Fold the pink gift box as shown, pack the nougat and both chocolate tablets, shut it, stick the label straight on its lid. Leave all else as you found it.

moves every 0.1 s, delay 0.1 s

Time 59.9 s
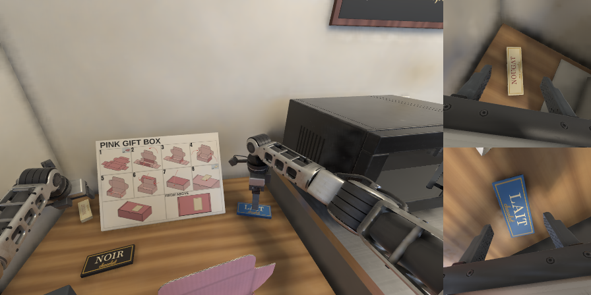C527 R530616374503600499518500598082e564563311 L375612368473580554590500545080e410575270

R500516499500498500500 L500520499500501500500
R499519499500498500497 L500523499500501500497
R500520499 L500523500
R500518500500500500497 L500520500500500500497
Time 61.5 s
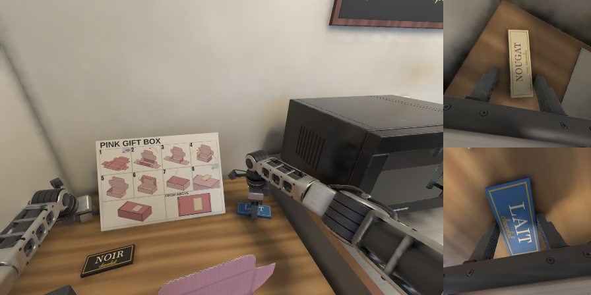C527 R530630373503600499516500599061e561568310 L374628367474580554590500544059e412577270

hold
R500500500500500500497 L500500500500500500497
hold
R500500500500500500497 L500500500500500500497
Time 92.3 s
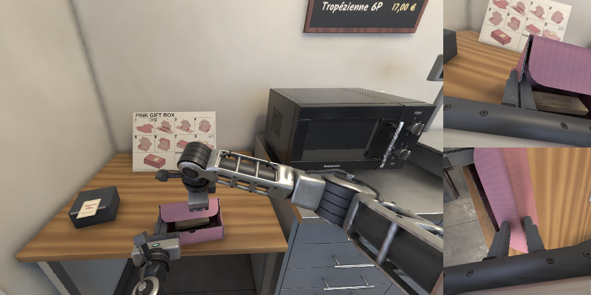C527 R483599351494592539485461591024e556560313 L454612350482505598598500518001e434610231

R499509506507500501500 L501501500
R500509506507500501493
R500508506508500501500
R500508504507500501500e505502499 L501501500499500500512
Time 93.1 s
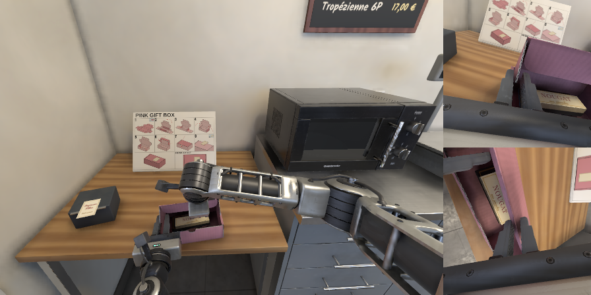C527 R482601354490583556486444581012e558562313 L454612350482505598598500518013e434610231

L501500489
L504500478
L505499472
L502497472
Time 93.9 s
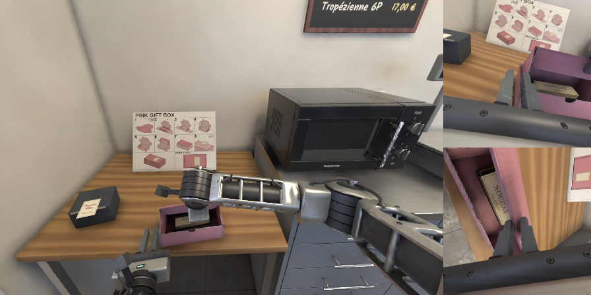C527 R482603353490578561487438577012e559564312 L449608335482505598598500518013e426609217

R502515495513500502500 L455474507494502516500e448476510
R502514496512500502500 L453488505490503526503e443468509
R501511497509500501500 L455498503488504532500
R501508498505500501500 L457502502487504533500
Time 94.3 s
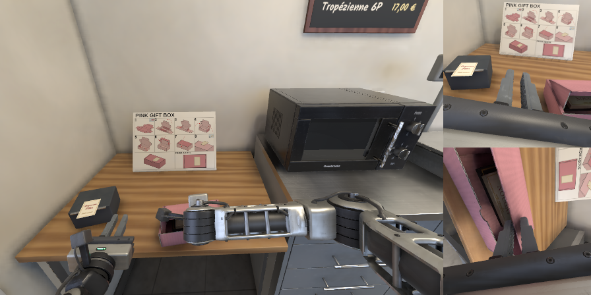C527 R483608350487564576489423563013e562569309 L429597337483510598596525514016e404599220

L458503502487503533500
R500503500501500500500 L459504502487503533503
L462505502487504534500
R500501501 L467506504487504534500
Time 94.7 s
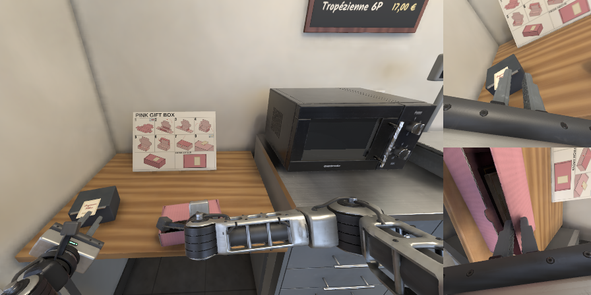C527 R483610349486560579490420559012e562571308 L410598338481520596572570500019e387583222

L475509506487504533500
L484511508487504532503
L490510508489503528500
L494508507492502521500
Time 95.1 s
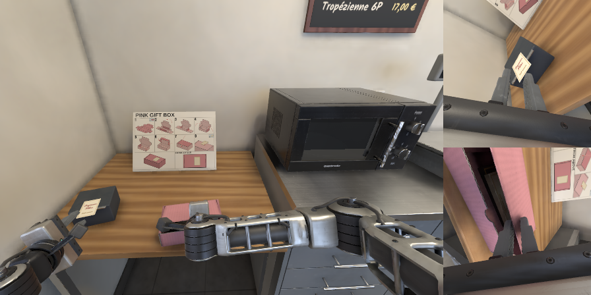C527 R483610349487560579490420559012e562571308 L399602340474528593529594480022e382575225

L497505504496501511500
hold
hold
L501500500500500500500
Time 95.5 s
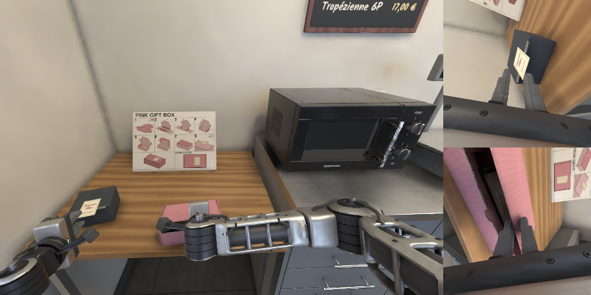C527 R483610349487560579490420559012e562571308 L397604342471529591509596472022e382574228

hold
R500501500499500500510 L500501500
R500504500493500499500 L499503502e499497503
R500506500487499498515 L498506505e501500504
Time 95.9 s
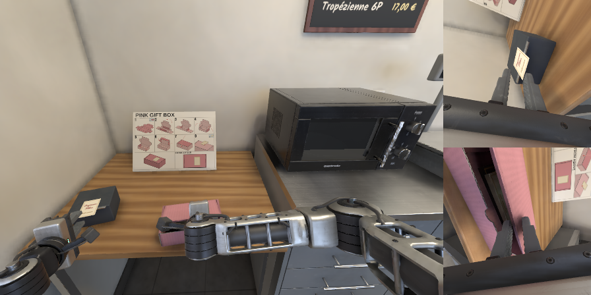C527 R483610349487562578490421561023e562571308 L397604342471529591509596472022e382575228

R500506497483499497500 L496507508
R500505494482500497510 L496509509500501500500
R501505492482500497500 L496509509
R502508490482500496507 L496510509500500500497
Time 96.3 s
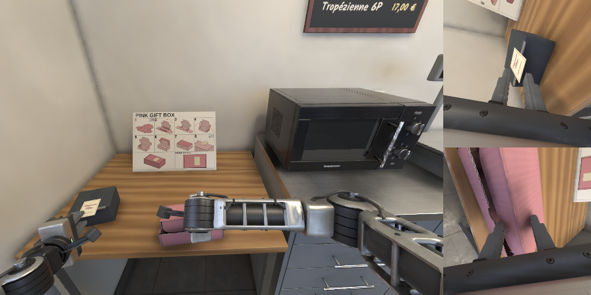C527 R483612348489579560487439578042e561568310 L396608346471529591509596472022e383576231

R502509491485500497500 L496509511
R501512492488500498500 L496507512500501500497
R501514494492500498500 L496504512
R501517494494499498503 L496502512
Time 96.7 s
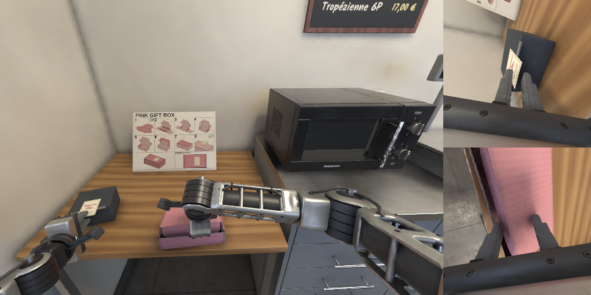C527 R483613345492589544485455588048e559567310 L394611350472529592508596473016e385578234

R501519495 L497502511
R501519497 L498502509499500500484
R501517496498500498500 L498501506
L498503503
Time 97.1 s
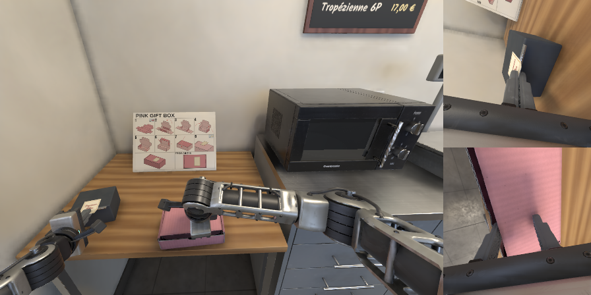C527 R483615345491591542485458589050e559568311 L393611354472529592508596472000e387578238

R501513497 L499500501
R501508497 L500496497
R501497496 L502489493
R501486496 L503485490
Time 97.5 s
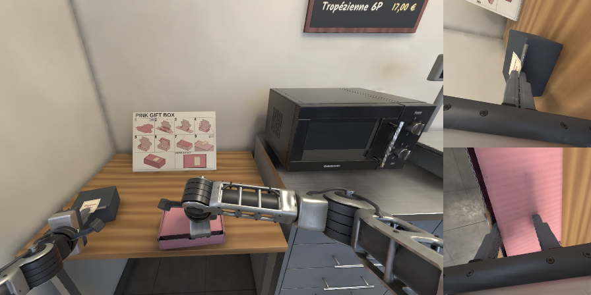C527 R483615344493591540485459590051e559568310 L393610353472529591508596472000e386577237

R501477500 L504486488
R500479501 L503490490
R500489501 L501496496
hold
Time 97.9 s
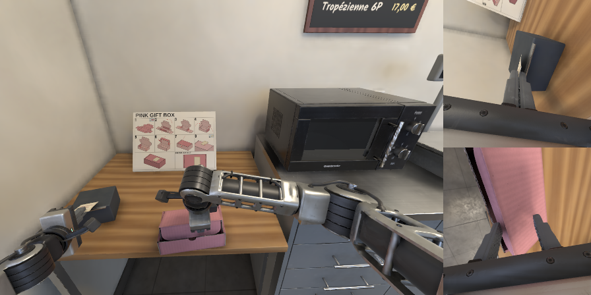C527 R484607344493592540484460590051e559565312 L394604349472530591508596472000e383574234

R500500500 L500499500
hold
R500501500500500500489
R501504497500501500500
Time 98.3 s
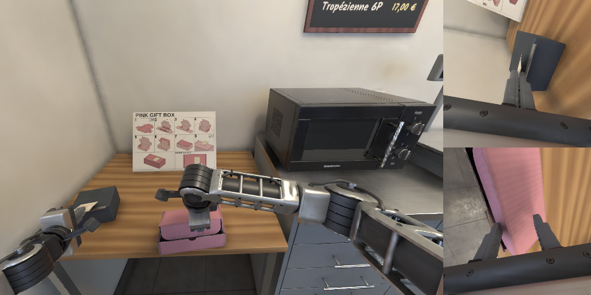C527 R484607344493592540484460590046e558564312 L394604349472529591508596472000e383574233

R502507494500502500489
R502508493
R501508494
R501506495499500500500
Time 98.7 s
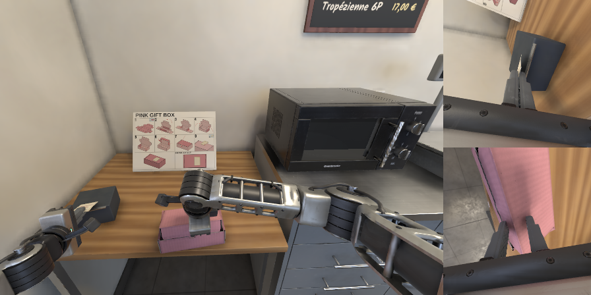C527 R484610341494591540486460590029e559566311 L394604349472529591508596472000e383574233

R501504496498500500508
R501503495495500499500
R501503494492500499515
R500505493494500499500
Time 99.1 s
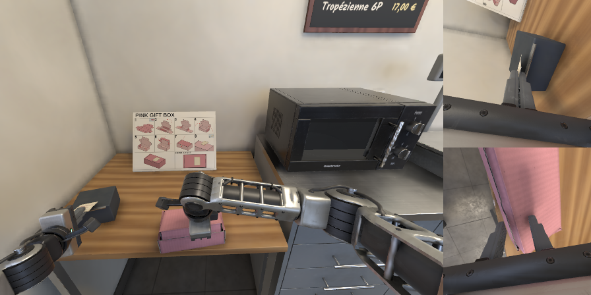C527 R485611339495594535485465592045e559567311 L394604349472529591508596472000e383574233

R501507494497500499500e500500500
R501509495499500500500
R500509497501500501500
R500510498503500501500
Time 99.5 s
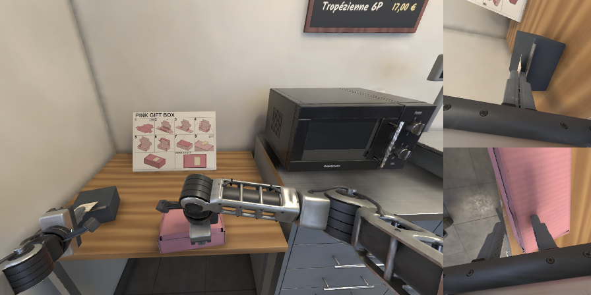C527 R485614337495595531485468594045e559567310 L394604349472529591508596472000e383574233

R500509499504500500500
R500508500503500500500
R500507500502500500500
R500505500
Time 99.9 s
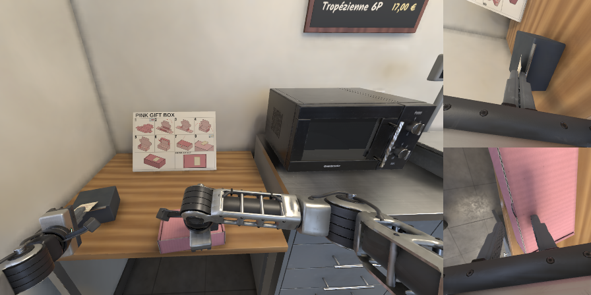C527 R485618337494593536486463592044e560569309 L394604349472529591508596472000e383574233

hold
R500501500500500500500
hold
hold
R500502500
R500503500
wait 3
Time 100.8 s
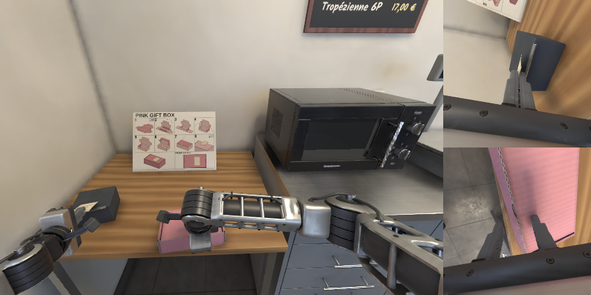C527 R485618337494592538486462591045e560570309 L394604349472529591508596472000e383574233

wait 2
R500499500
R499496500500500500500
R490495502504500501500
R481496505508500502500
R481499508506500501500
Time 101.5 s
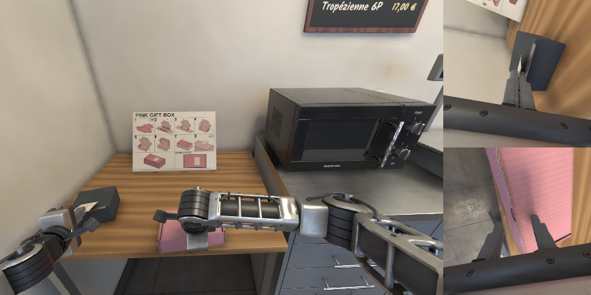C527 R482617337493591541486458590044e558570309 L394604349472529591508596472000e383574233

R486500511
R493500512
R497500511
R499500510
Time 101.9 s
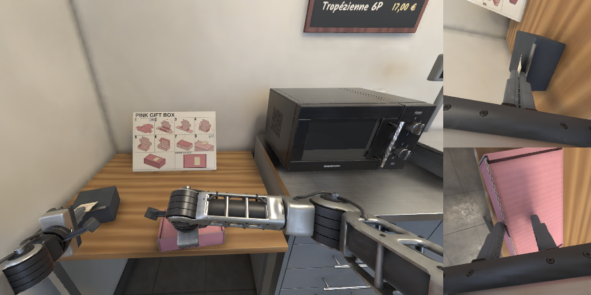C527 R477617342493589544486455588044e553569310 L394604349472529591508596472000e383574233

R499498507
R504488498
R509478491499500500500
R514473493497500499500
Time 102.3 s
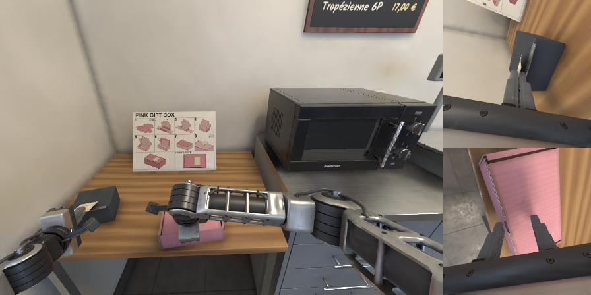C527 R478613343493589544486455588044e553568310 L394604349472529591508596472000e383574233

R516475498496500499500
R511484501497500499500
hold
hold
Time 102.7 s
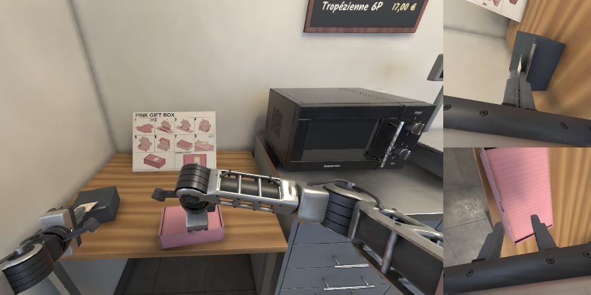C527 R483605342494591540486459590044e557564312 L394604349472529591508596472000e383574233

hold
hold
L510489498
L522479495501502500500
L537481494501503500500
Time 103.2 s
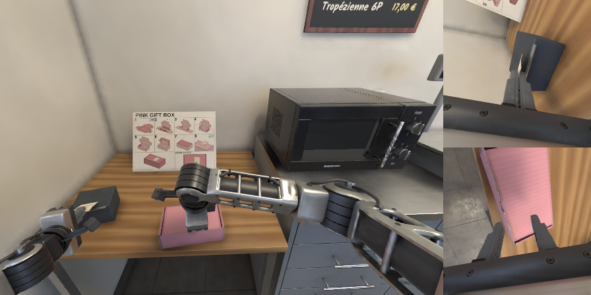C527 R483605342494591540486459590044e557564312 L396602349472529591508596472000e383574233

L550490494501504500500e507507510
L557499495501504500500
R500500501499500500493 L558504496501503500500
R499498506497500500500 L558507496501503500500
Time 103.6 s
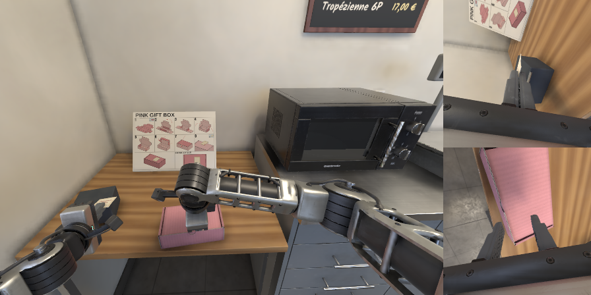C527 R483605342494591540486459590044e557564312 L416597346477528593507596473000e386577237

R497495514494500500479 L558508496501504501500
R496492521491500499500 L558508496501504501500
R496491524489500498486 L558508498501503500500e532519520
R496491526489500498500 L558508500500502500500e536517522
